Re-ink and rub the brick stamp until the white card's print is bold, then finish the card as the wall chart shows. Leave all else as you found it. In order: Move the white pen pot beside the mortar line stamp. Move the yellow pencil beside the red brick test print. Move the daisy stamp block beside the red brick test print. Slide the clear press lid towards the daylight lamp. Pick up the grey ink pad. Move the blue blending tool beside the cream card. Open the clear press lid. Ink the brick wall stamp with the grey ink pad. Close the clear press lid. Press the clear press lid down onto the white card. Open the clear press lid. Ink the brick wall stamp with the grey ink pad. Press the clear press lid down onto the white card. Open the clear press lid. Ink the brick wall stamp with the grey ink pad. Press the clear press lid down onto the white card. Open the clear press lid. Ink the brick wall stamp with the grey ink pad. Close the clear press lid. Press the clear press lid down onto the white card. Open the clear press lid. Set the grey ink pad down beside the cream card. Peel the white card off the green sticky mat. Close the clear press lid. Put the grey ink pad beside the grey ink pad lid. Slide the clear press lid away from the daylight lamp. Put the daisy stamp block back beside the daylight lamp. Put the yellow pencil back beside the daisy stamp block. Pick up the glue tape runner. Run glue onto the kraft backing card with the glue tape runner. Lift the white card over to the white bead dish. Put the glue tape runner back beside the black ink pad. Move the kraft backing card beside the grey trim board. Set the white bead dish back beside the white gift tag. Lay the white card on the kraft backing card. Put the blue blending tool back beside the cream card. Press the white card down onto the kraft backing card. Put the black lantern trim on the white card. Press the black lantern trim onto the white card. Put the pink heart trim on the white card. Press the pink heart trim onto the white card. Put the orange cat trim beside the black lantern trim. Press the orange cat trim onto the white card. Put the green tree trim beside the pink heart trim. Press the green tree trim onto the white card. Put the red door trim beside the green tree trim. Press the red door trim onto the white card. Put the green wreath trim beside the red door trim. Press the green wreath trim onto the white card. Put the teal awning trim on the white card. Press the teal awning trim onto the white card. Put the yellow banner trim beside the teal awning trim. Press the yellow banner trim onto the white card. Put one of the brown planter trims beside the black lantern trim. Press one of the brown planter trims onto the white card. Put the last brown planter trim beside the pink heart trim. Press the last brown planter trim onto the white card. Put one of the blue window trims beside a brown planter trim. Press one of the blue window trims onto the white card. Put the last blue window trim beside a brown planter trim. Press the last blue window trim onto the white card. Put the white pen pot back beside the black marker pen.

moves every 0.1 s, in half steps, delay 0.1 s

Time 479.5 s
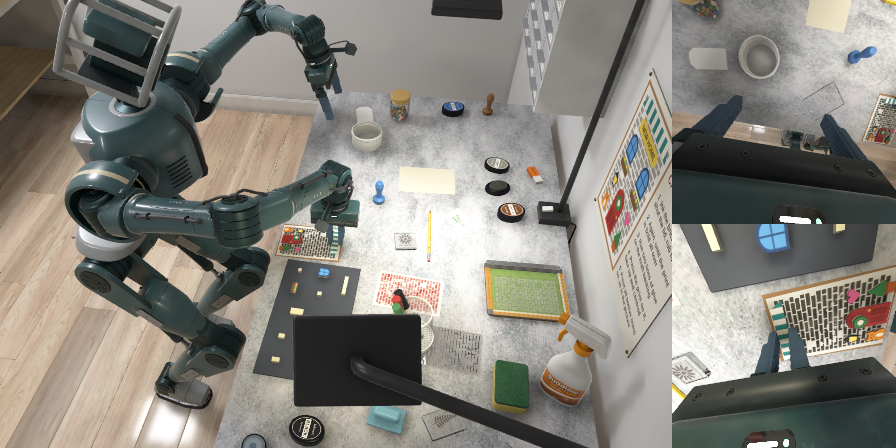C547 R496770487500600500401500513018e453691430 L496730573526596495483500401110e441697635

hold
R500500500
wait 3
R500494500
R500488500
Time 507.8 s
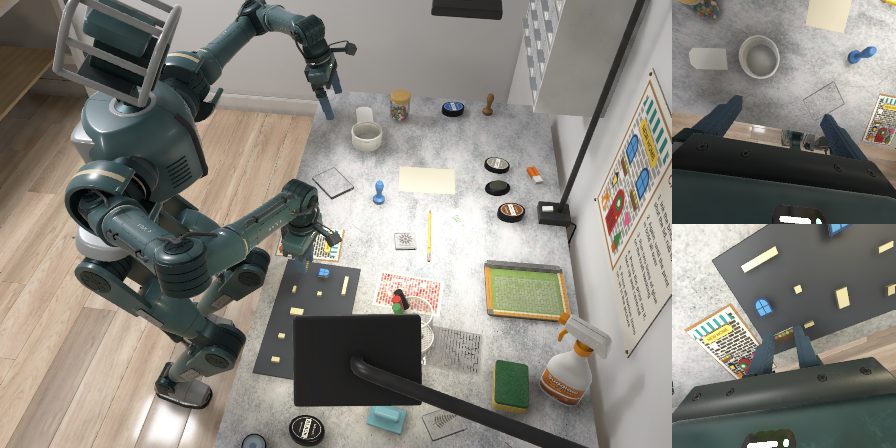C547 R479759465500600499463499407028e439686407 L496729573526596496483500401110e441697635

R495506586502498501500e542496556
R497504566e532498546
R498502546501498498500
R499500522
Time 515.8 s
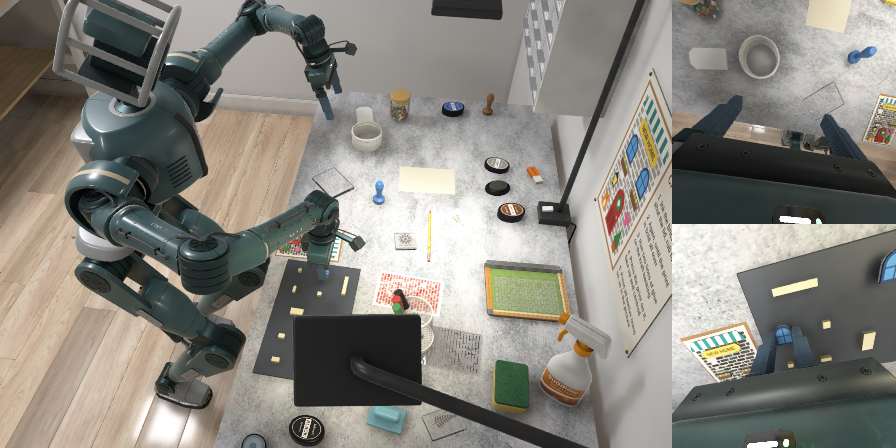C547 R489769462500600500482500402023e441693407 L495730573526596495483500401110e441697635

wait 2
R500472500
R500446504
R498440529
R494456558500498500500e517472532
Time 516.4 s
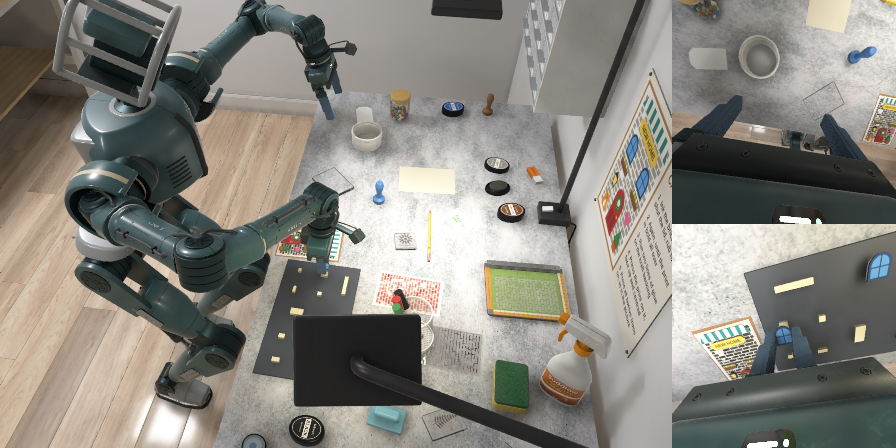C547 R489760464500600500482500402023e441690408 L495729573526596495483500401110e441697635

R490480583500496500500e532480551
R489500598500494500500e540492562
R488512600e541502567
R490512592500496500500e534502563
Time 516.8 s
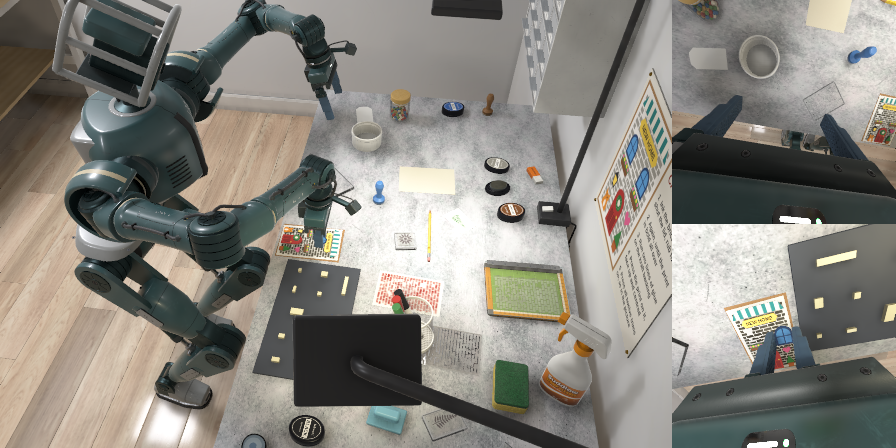C547 R487758483500600500485500401023e448687420 L496730573526596496483500401110e441697635

R491510572e525500552
R493506551500498500500
R498504526
R500502509
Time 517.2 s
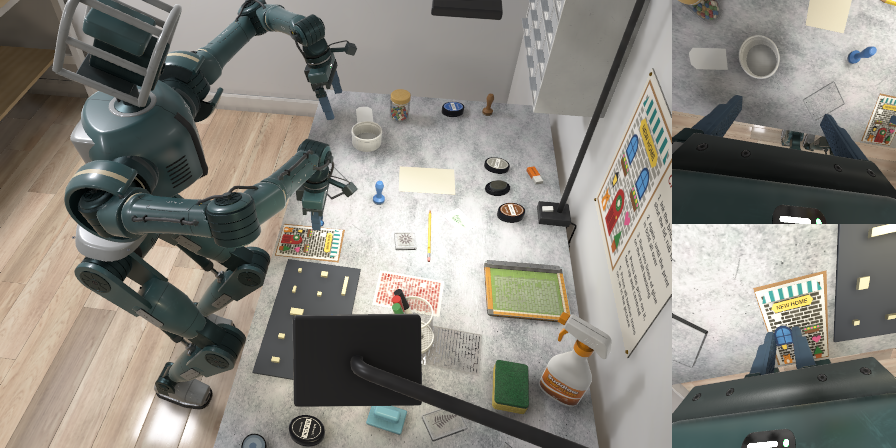C547 R485760495500600499487499401023e452688429 L496730573526596495483500401110e441697635

hold
hold
hold
R500520500
R500540500501500498500
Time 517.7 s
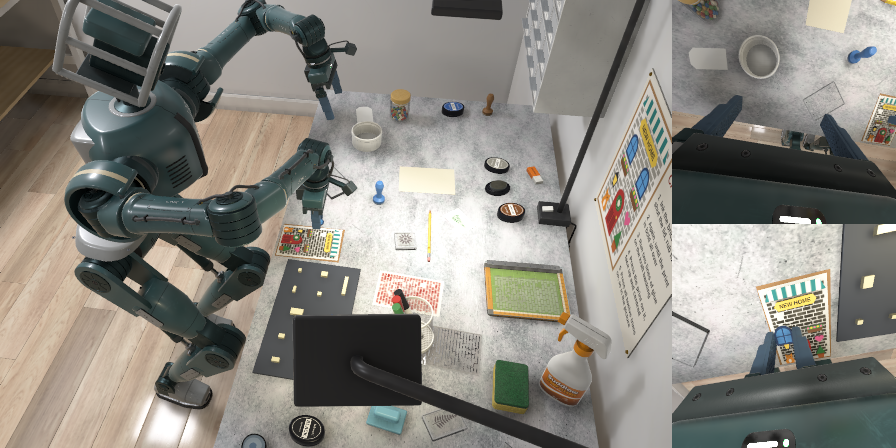C547 R485761495500600500487500401023e452688429 L495730573526596495483500401110e441697635

R499544502
R500536500
R500528500
R500524500500500500510
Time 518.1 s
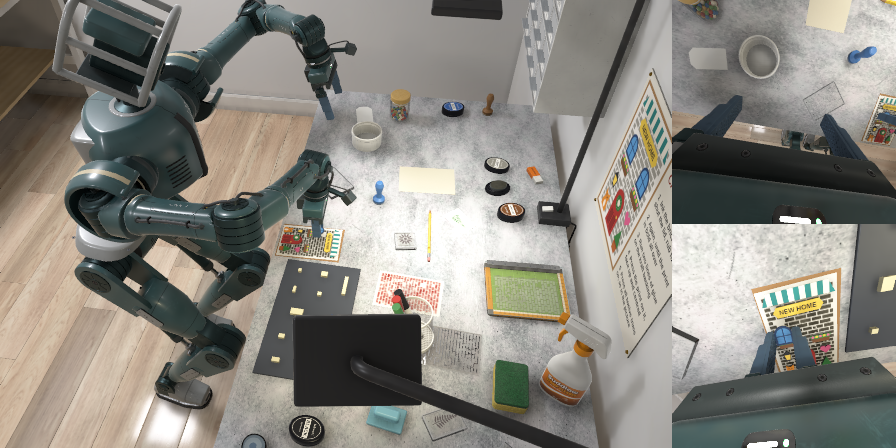C547 R485769495500600500487500401023e453693429 L495730573526596495483500401110e441697635

R500514500502500501509
hold
hold
hold
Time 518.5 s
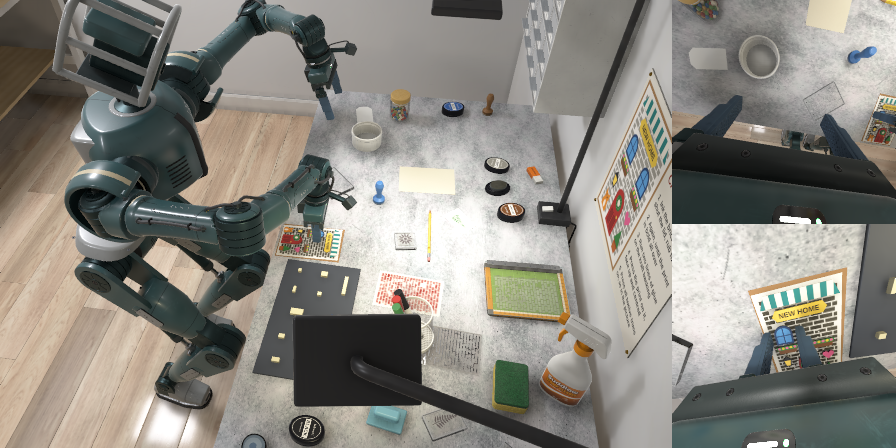C547 R485771495500600501487501401032e454694429 L495730573526596495483500401110e441697635

hold
R500494500
R500488500
R500484500
R500486500
hold
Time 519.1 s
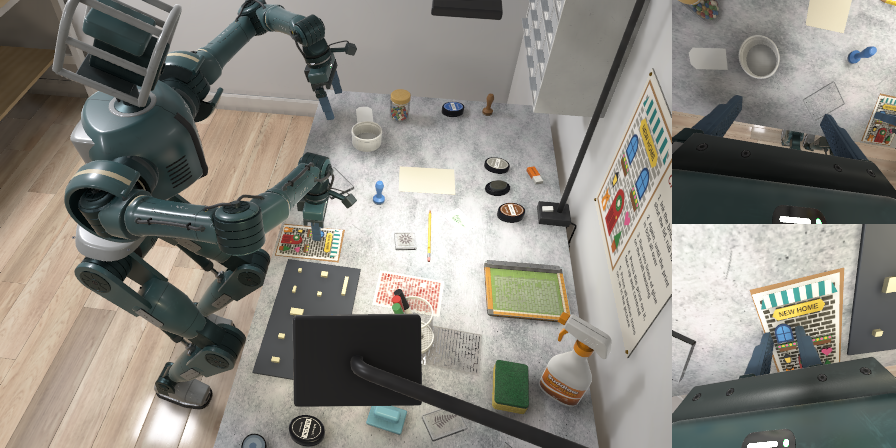C547 R485769495500600501487501401032e453693429 L495730573526596495483500401110e441697635

hold
R500500500498500499468
hold
hold
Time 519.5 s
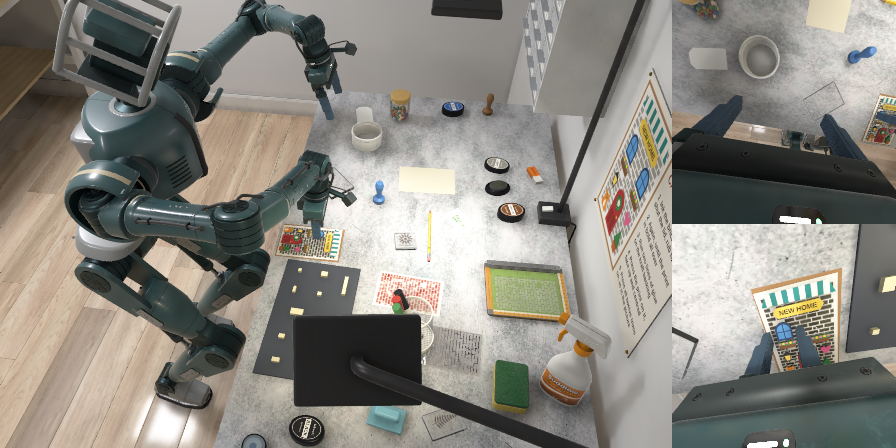C547 R485768495500600500487500401028e453693429 L495730573526596495483500401110e441697635

hold
hold
hold
hold
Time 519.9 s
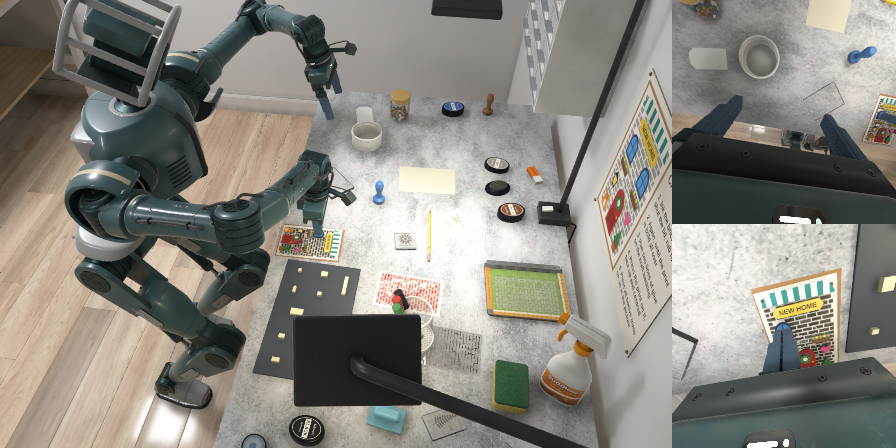C547 R485768495500600500487500401000e453693429 L495730573526596495483500401110e441697635

R500506500
R500514500e501500503
R500518500
R500514500
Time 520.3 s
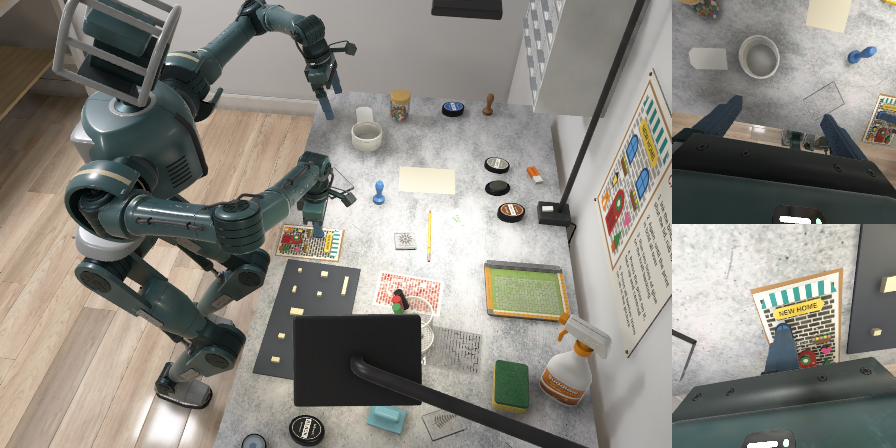C547 R485770495500600500487500401000e454693430 L495730573526596495483500401110e441697635

R500512500
hold
hold
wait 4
R500484500
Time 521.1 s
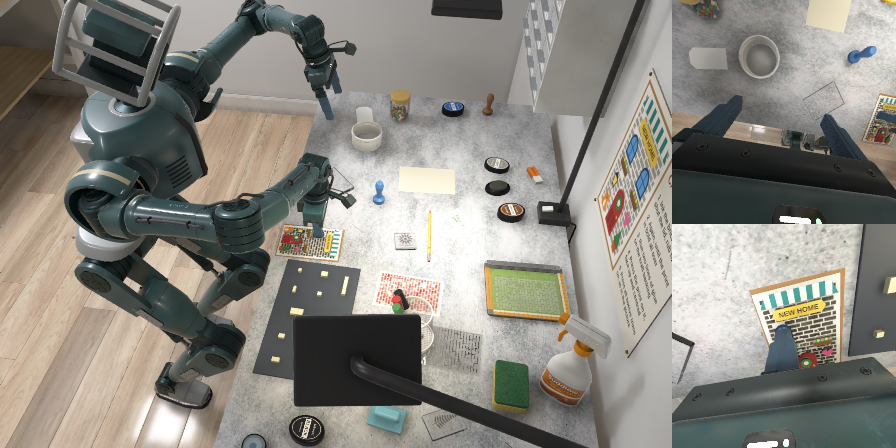C547 R485770495501600500487500401000e454693430 L495730573526596495483500401110e441697635

R500456496502500501540
R505438473
R509444444e473470456
R513466416500502500500e466480441
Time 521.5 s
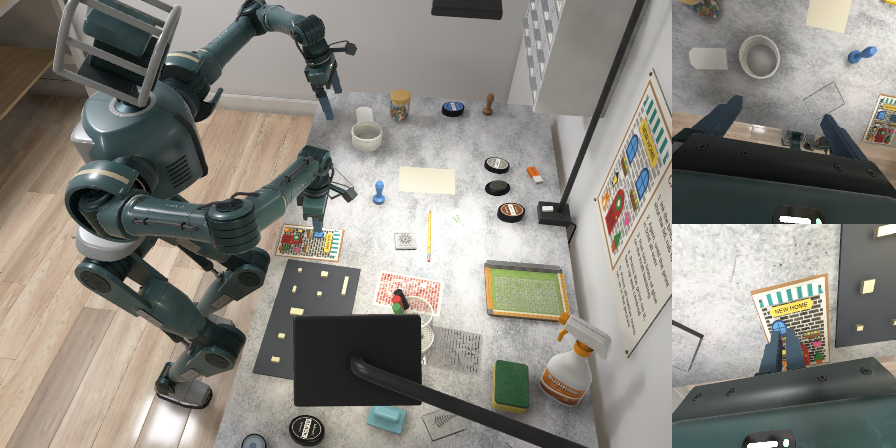C547 R486760489500600501487501401016e450688424 L495730573526596495483500401110e441697635

R517486400e464496436
R516496393499502502500e460504434
R517496391499502502500e459506437
R518494394500502500500e458506444
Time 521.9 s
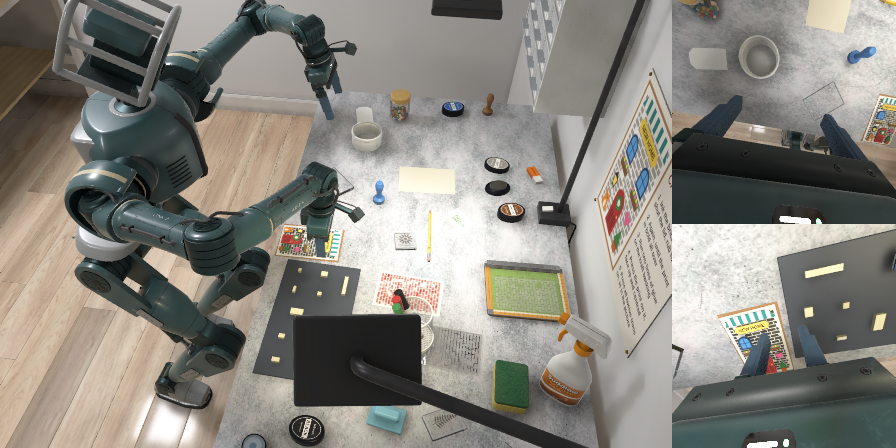C547 R490758467500600501485501401040e442688410 L496729573526596495483500401110e441697635

R518496394500504500500e459508449
R518496394e459510453
R518496394e461510459
R517496400498502499500e469506470
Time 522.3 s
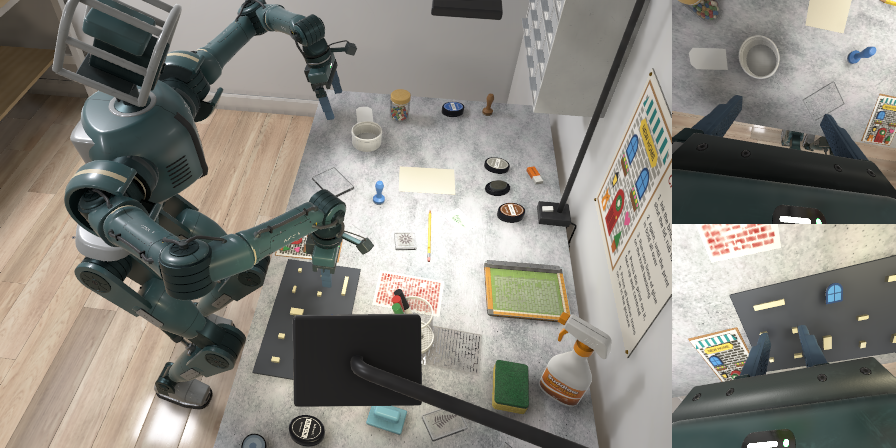C547 R494757445500600501484501401040e433690400 L495730573526596495483500401110e441697635

R516494411
R512496430500502500500
R508498450
R504500475
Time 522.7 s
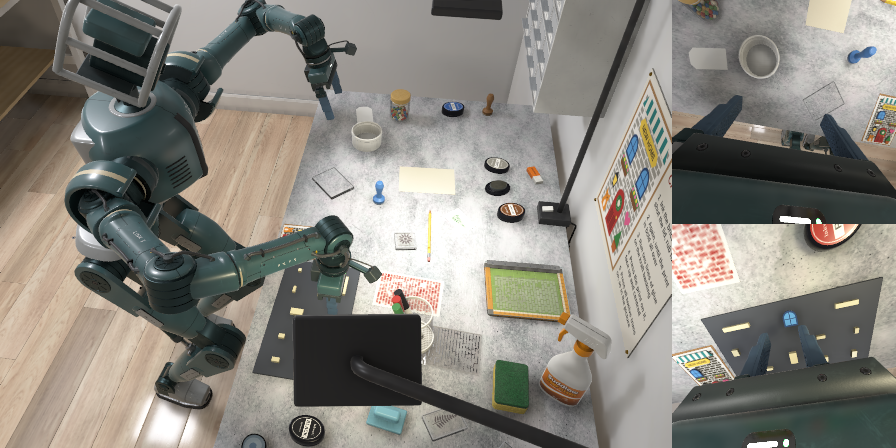C547 R497756429500600501482501402040e429692396 L495730573526596495483500401110e441697635

hold
R500500500
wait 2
R499520502498502499497
R499540502498502499497
